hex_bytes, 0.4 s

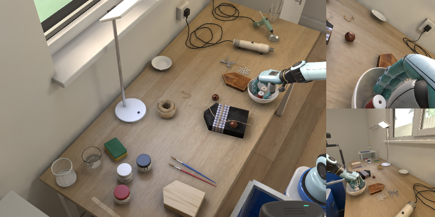R 470 1297 1203, -5 100 4, -72 -7 69, 33, tips 18 30 148, 28 82 149, 7 80 149, -12 48 78, -26 47 71. Camera 1346, 0 76 65, 100 0 0

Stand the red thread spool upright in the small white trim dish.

7FD801808800800800D2D80284A8018007C280080C7C3801800800800800800800
